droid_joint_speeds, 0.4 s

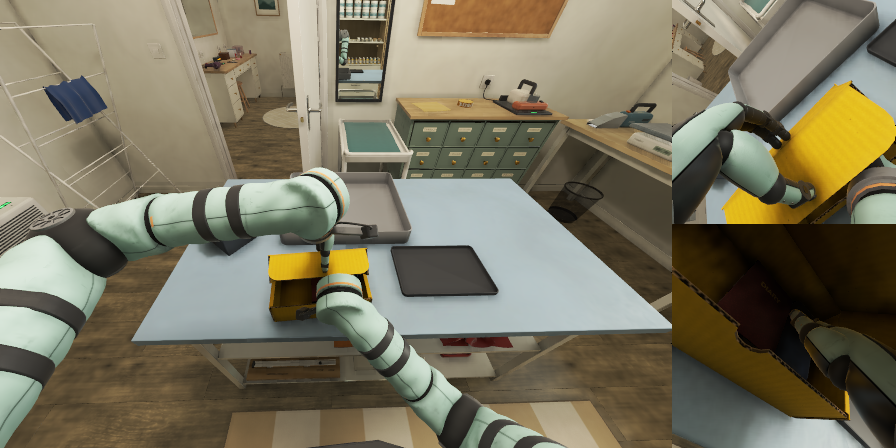R joints 30 3 -35 112 38 -144 100, 438 -68 24, -8 -13 -99, 98 -21 -5, 25, tips 46 87 62, 23 121 81, 4 129 86. L joints 91 33 -64 108 103 -122 132, 463 -15 188, -16 -1 -99, -99 -2 16, 51, tips 12 -8 104, 18 -71 105, 3 -71 105. Torso joints 219. Base. Head -5 34. Camera 163 -8 554, 73 -7 -68, -9 -100 1

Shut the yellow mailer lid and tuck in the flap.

[-0.01, -0.08, 0.06, -0.05, 0.04, -0.09, -0.03, 0.71, 0.000, 0.000, 0.000, 0.000, 0.000, 0.000, 0.000, 0.000, 0.000, 0.00, 0.00, 0.00, 0.00, 0.00, 0.00, 0.00, 0.38, 0.000, 0.000, 0.000, 0.000, 0.000, 0.000, 0.000, 0.000, 0.000, 0.000, 0.000, 0.000, 0.000, 0.00, 0.00]
